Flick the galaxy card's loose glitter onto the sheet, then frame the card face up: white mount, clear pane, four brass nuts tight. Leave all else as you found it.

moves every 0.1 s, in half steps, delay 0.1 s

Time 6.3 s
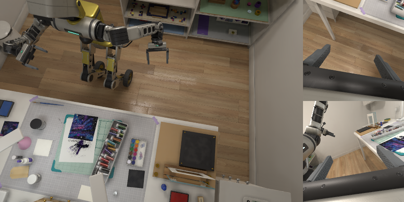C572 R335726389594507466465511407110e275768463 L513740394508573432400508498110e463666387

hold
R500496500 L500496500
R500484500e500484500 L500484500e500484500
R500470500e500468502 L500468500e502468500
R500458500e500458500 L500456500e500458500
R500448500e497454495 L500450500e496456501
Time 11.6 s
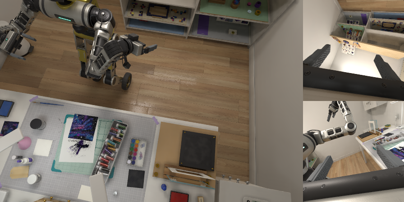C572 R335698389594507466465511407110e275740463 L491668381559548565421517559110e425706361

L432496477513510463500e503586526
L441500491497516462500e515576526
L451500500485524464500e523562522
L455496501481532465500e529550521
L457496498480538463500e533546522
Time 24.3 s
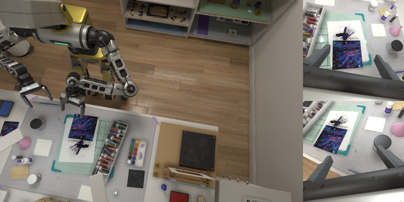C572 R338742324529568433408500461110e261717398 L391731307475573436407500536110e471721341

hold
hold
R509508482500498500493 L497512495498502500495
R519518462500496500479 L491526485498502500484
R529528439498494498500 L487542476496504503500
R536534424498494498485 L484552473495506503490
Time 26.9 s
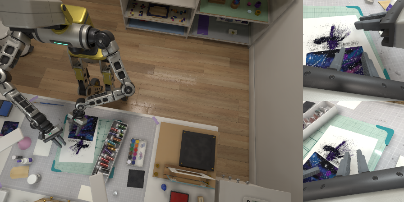C572 R367770265544563436418500443017e303700348 L379772286463563431412500548041e467736349

Re516474491
R500500500e515478493
Re513478495
hold
Re511486496
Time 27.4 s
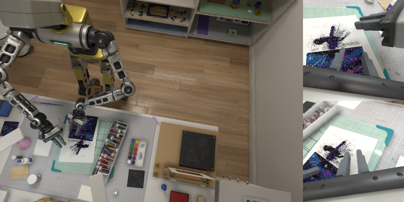C572 R367770265544563436418500443017e306694347 L379772286463563431412500548041e466735349

hold
Re506490499
Re509490496
hold
Re507492496
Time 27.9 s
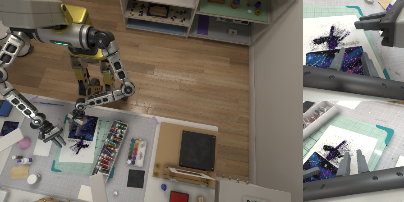C572 R367770265544563436418500443017e308691346 L378772286463563432412500548041e467736349

hold
Re505494497
hold
Re508492498 Le500502500
hold
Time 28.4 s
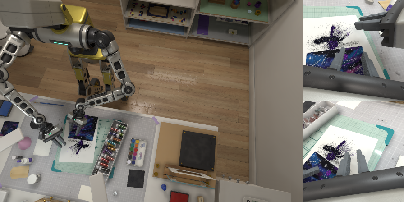C572 R367770265544563436418500443017e310690345 L379772286463563431412500548041e466736349

Re510492498
R509508484500498500490 L499506496498502500495
R524520455498496498500 L496520491
R529530441498496498495 L494530489
R522532455500496500500 L495526493500502502500
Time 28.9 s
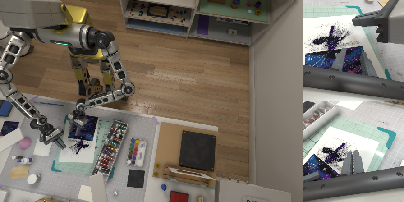C572 R370773258546562436419500442000e317699345 L378775284462562431413500549036e465737349

R511528475 L500520498
R504526491 L500516502
R502526498498500498500 L500516502
R500520498 L500512500
R498514500 L500508502
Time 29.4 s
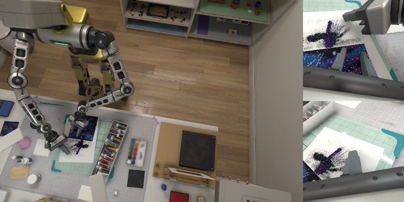C572 R373780253547561436420500441000e323710346 L377780284461561432413500550036e465738350

L502506512
L505506524
R498512500502500502500 L505506538
L507506547502502500500
L510506549
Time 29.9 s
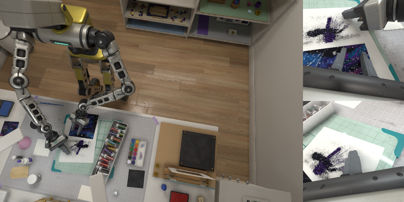C572 R373780253547561436420500441000e323711346 L378780290460561431413500550036e468740353

L510506549
L510506549502502498500
L508506549
L510506549502502500500
L507506547
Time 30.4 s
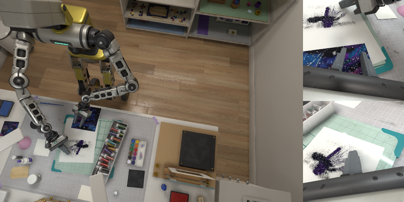C572 R373780253547561436420500440000e323711346 L380780303459561432414500551036e473741358

L507506537
R498510500 L505502527
R498502500 L503494516
R498494502 L503484505501498504497e504500507
R498480502 L505478503500490512500e505506517
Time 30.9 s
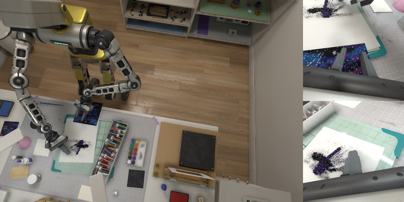C572 R372780254547561437420500440000e322709346 L382778310459561432414499551033e475742361

R498468502500500500510 L508478509502482520500
R496466509500502500507 L510482510501478526500
R492472520502504500503 L512486508500478529500
R486474531502504502500 L512486510499476527500
R481478540502504502510 L510486510501476526497
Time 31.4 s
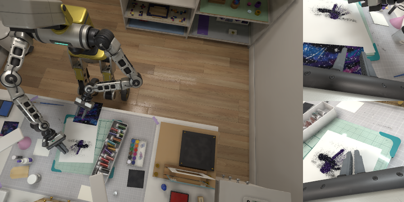C572 R371772257546562436418500442013e317696344 L384774312459553426409480536033e477746370

R478478545502506500500 L510486510502476528500
R480480545502506500509 L512486510500476529500
R480478545500506502500 L513486512499476527500
R480478545500506502509 L512488510501478526497
R480480545502506502500 L512488510502478528500
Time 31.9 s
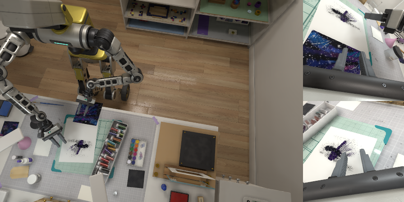C572 R366766269542563434415500447041e311680346 L388770315464544417411456515027e477751380

R480480545502506502509 L512488510502478528500
R480480545502506502500e474464515 L512488510499478527500
R480478545502506500509e467472517 L510488510500478529497
R480478545502506500500e471472518 L508490509502478528500
R482478544502506502510e473470520 L508492509502480530500
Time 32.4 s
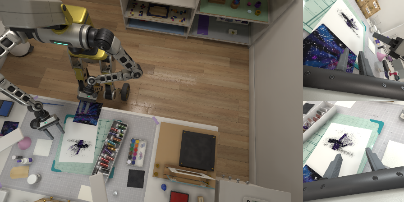C572 R360760281537564433412500452059e304669351 L391767318471536411425434498024e474755390

R482480542502506502500 L508492509500482531500
R480478543500506500509 L505492507500484531500
R480480545500506500500e472478522 L505494505500484531500
R480480545502506502509e470480522 L505496505498484531500
R482478544502506502500e470480524 L503496505498486533500
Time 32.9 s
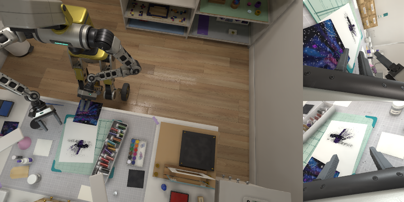C572 R355754294533565431410500457087e297663356 L392765320477529407448415487024e471757399

R482478544502504500509e471480526 L503496505498486533500
R480480545502506500500e471482526 L501496506498486533500
R481482538e476486523 L501496504500488529500
R490490522e486492513 L500498502499494516500e503500493
Re496498503 Le515494471
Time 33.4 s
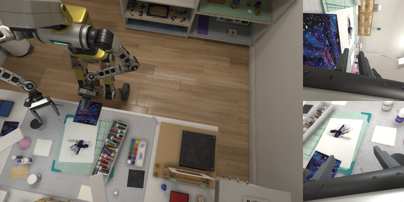C572 R350749305529566431408500461096e290658363 L393764321481522404477404483024e469758403

R500500500500502502509 L502500498500500502500e514494469
R493492518502504502500e488496511 L502500502501496514500
R486484533502504500500e474494523 L503498504499490525500
R489486527e481494518 L501498504500492518500e493504505
R496496509500502500500e495498507 Le506498480
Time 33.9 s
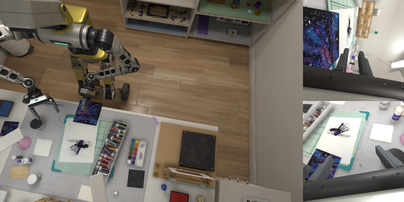C572 R348747310528567431407500463105e287657366 L393763322483519403489402483024e470758401

R500500500500502500505 L500500498e512494467
R497496507 L500500500499498506500
R493492516500502502500 L500500502498496513500
R493494514e490498510 L500500502500496510500
R497498507e491504506 Le494502511
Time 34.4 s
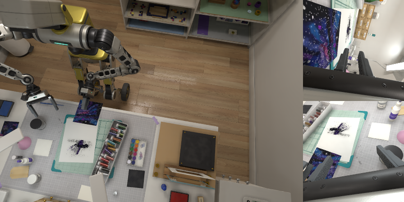C572 R347745312526567430406500465110e286656367 L393763322483517403496402483024e471758398

Re496502501
hold
hold
Le505498485
Le510494467
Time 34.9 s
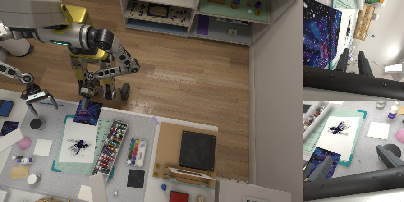C572 R346745312526567430406500465110e285657368 L393763322484518403497402483024e471758398

Le513492463
hold
hold
hold
B495500500
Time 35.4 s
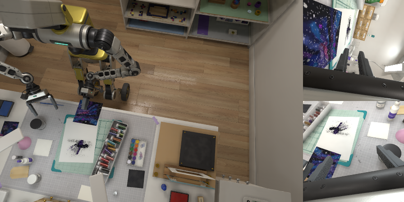C572 R347745312526567430406500465110e285656368 L393763322484518403497402483024e472757394

B483500500
L500498502 B468500500
B456500501
B452500501
B457500500
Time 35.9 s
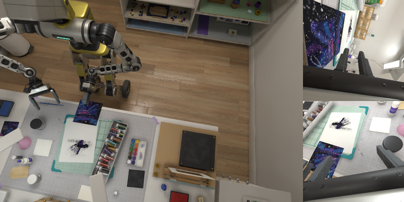C572 R349745327526567430406500465110e288656385 L396763337484518403497402483024e475757411

B469500500
B486500500
hold
hold
hold
